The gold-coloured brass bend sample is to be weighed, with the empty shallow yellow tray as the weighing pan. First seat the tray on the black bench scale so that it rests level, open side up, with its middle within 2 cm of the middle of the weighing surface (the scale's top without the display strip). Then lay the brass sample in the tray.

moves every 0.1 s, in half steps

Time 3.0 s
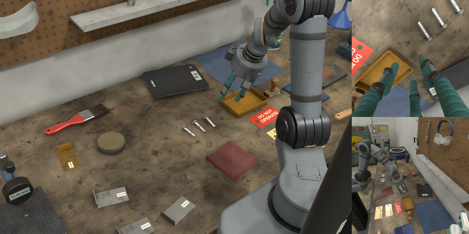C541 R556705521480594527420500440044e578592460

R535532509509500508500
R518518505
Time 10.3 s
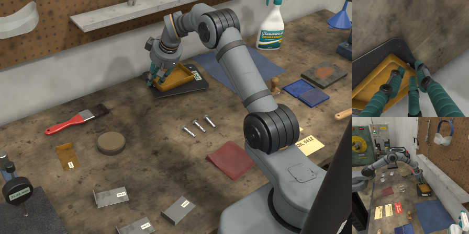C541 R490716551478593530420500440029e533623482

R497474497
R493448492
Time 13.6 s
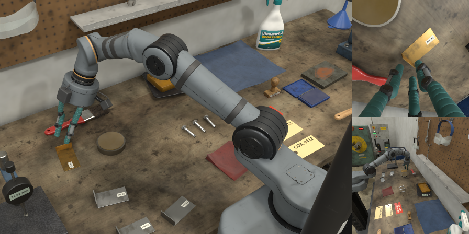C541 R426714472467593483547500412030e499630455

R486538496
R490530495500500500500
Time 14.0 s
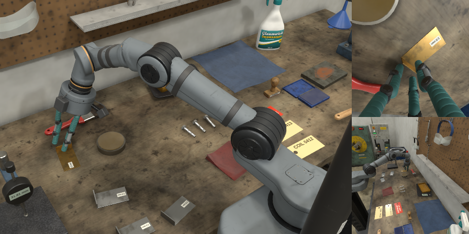C541 R423720471467593482548500412030e496635455

hold
hold
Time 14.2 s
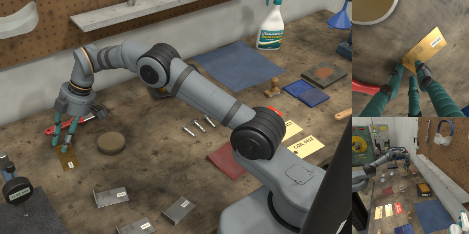C541 R423721471467593482548500412030e496635455

R500498500
R500500500500500500470
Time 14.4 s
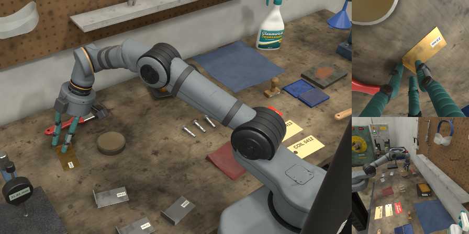C541 R423721471467593482547500412030e496635455

R500504500
R500508500
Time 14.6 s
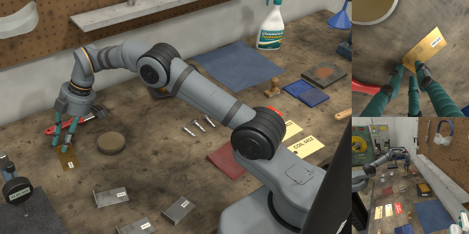C541 R423721471467593482547500412026e496635455

hold
hold
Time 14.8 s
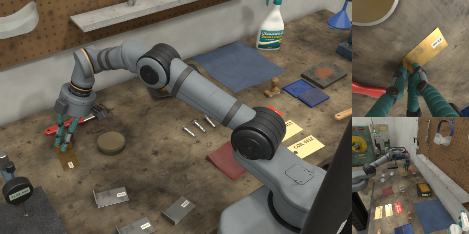C541 R423722471467593482547500412011e496636455

hold
R500498500
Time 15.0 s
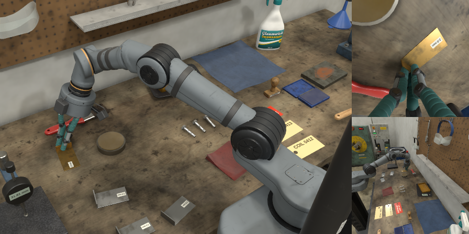C541 R423722471467593482547500412007e496636455

R500484500
R501466502
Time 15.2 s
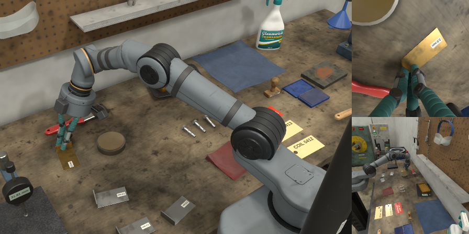C541 R423721471467593482548500412006e496635455

R505450506
R511446509
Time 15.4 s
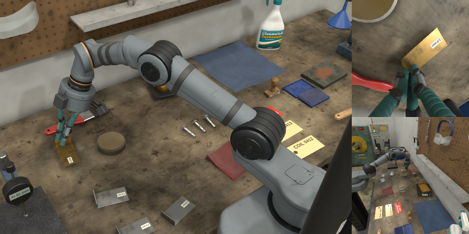C541 R423716471467593483547501412006e497632455

R515450514
R515462517
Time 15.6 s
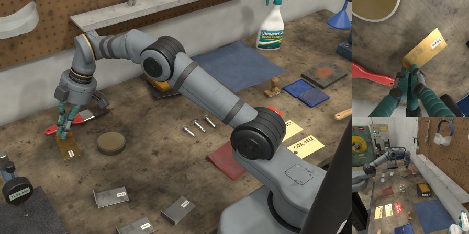C541 R425710473467593483547501412006e499630455

R509478511
hold
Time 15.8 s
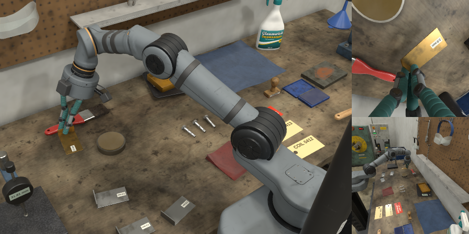C541 R426707474467593482547500412006e500629456

hold
hold
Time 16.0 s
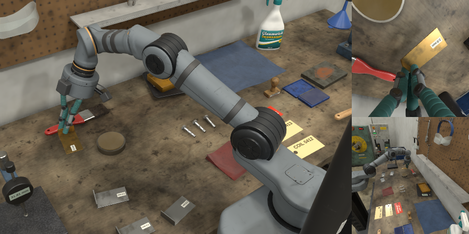C541 R426707474467593482548500412006e500629456

R525498529500512500500
R550498557498526501500
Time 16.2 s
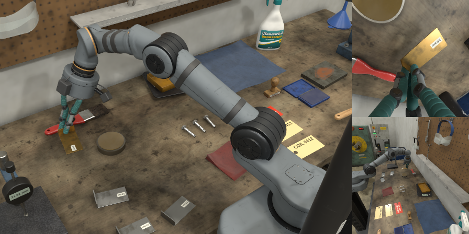C541 R427708476467593484545501411006e501627456

R567494577497534500500
R573494580499536498500
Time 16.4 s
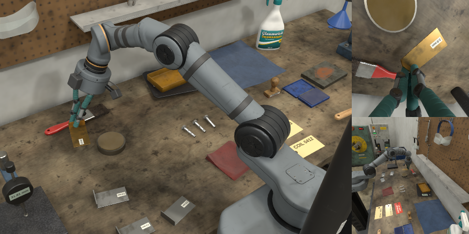C541 R433707482465593487536500407006e508623460

R570496580500536500500
R569496578500536500500
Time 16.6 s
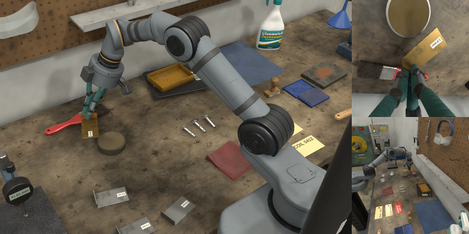C541 R442707493463592493520500402006e514619463

R572496578499536498500
R571496581499538498500
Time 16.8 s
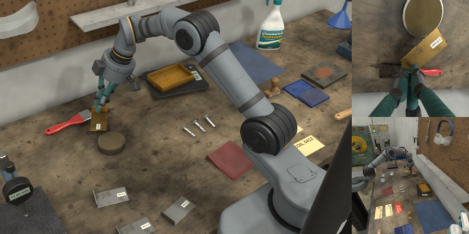C541 R450706501462593497506500400006e519617466

R571496581500538500500
R571496581502536499500
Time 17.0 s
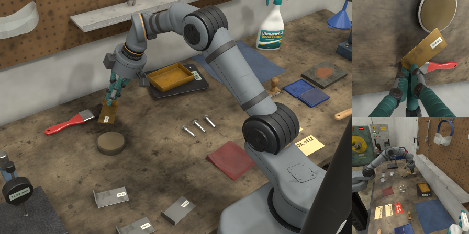C541 R458706510462592503492500400006e524615468

R571494581502536499500
R571496581499538498500
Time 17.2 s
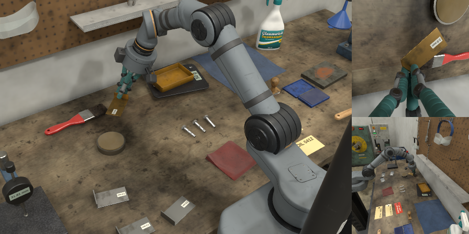C541 R464705516463593507482500402006e528614471

R571496581500538500500
R571494581500536500500
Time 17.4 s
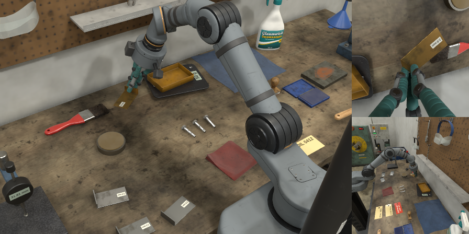C541 R473705527465593513465499406006e532614473

R574494581500536500500
R573496580500536500500
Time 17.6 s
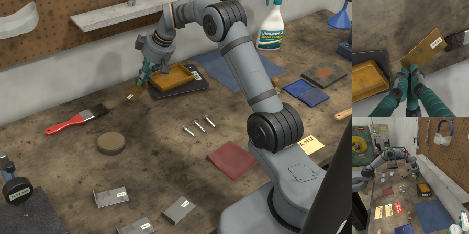C541 R479704534466593516455499410006e536614476

R570496580502538499500
R569496581502538499500
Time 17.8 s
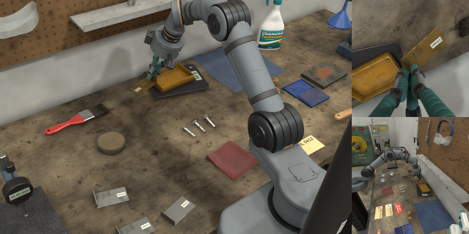C541 R489704545469593522441499420006e538615479

R570496580502536499500
R571502581500534500500
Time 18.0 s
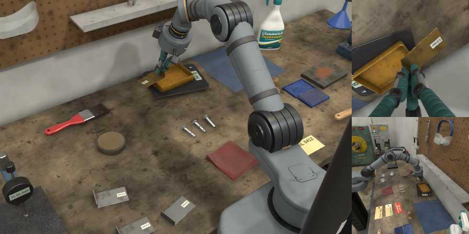C541 R497704553473593526430500428006e541618483

R567514577500526500500
R561528569503518500500
